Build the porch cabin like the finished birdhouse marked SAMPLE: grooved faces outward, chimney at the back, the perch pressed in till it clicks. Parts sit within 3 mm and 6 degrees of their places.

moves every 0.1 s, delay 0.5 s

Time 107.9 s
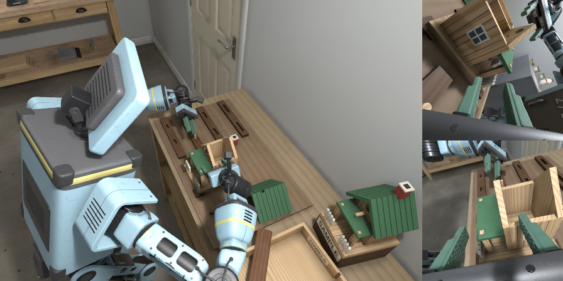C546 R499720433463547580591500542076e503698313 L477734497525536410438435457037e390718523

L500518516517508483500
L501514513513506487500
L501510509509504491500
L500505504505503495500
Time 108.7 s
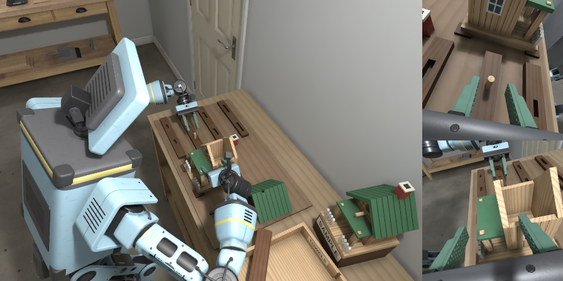C546 R499720433463547580591500542076e503698313 L478747513532563430409499458040e388716525

L504507494500499500497
L506513489500500501489
L507515486
L506513487
L503508492
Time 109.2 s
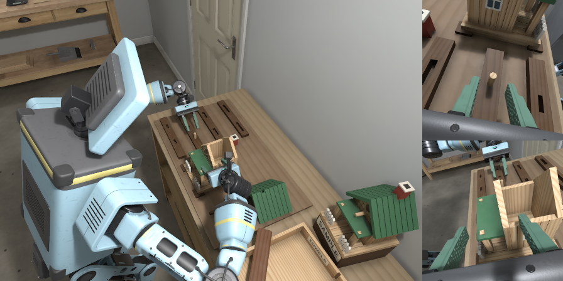C546 R499720433463547580591500542076e503698313 L478748513533564430409501459040e387717525

L501502497
hold
L500500500500500500474
hold
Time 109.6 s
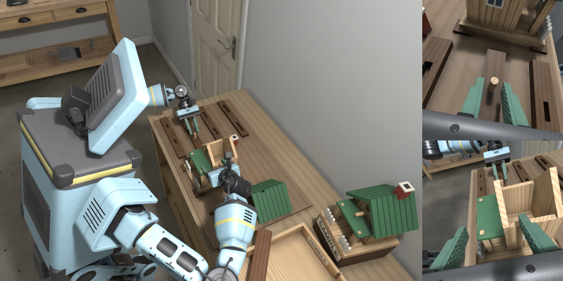C546 R499720432463547580591500542076e503698313 L480753509532564430409501458027e389719523

hold
hold
hold
hold
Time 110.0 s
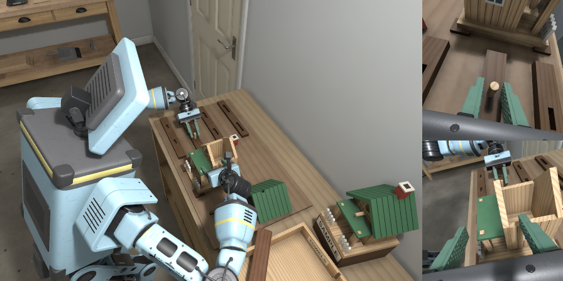C546 R499720433463547580591500542076e503698313 L480754507532564430409501458024e389720523

R501504506 L500492500
R502509512500501500488 L501482499
R502512518 L501471493
R501514520499500501481 L501465485
R498514521 L501460475
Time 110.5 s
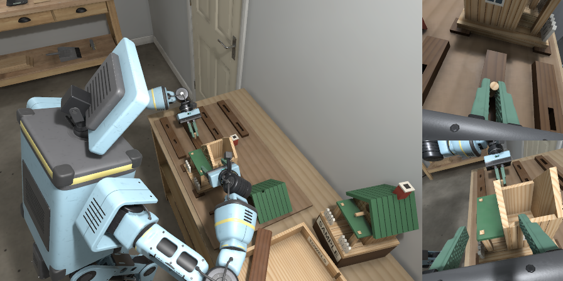C546 R499720433463547580591500542076e503698313 L480754507532564430409501458011e389720523

R496514521500500500487 L501458467501501500500
R493512520 L501461461505505500500
R492512519500501500488 L500467460511511500500
R493509516 L499481465517516501500
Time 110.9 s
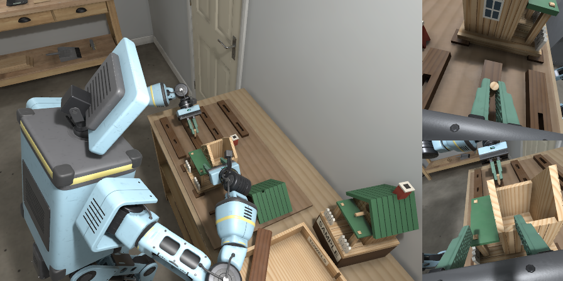C546 R500725439463547580591500542051e505704320 L481743504532564431409501458011e389716525

R494507511500500500474 L498493473521520501500
R497503506 L497500479523522501500
L497502482524522501500
L498502483524522501500
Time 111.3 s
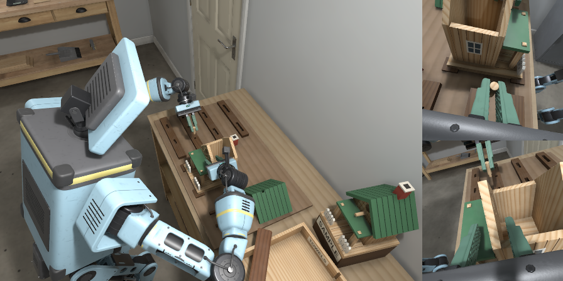C546 R497730448463547580591500541026e508710328 L480727488527570434406504466011e392710526

L499501483524522501500
L500501483523521498500
L501501482523521495500
L502500482522521492500
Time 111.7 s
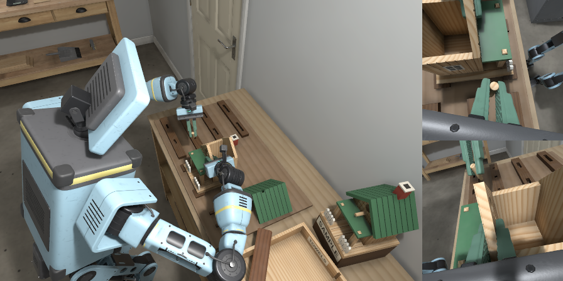C546 R496732451463547580591500541012e508711330 L479726478509589455400509498011e404699521

L503499482521522490500
L504499482519522487500
L505498481518522485500
L505498480517522485500
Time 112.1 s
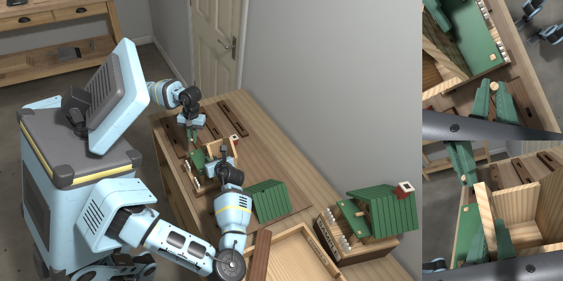C546 R496732451463547580591500541012e508711330 L479726470503599488406506532011e413691514

L506498479517521484500
L506497479517521484500
L505498479516521485500
L505506483513517488500
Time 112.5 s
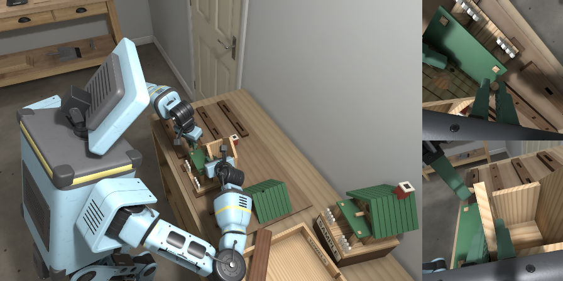C546 R496732451464547580591500541012e508711330 L481726462522597514423508563011e417685510

L505514489509512491500
L509515498505506495500
L511512503
L508507504
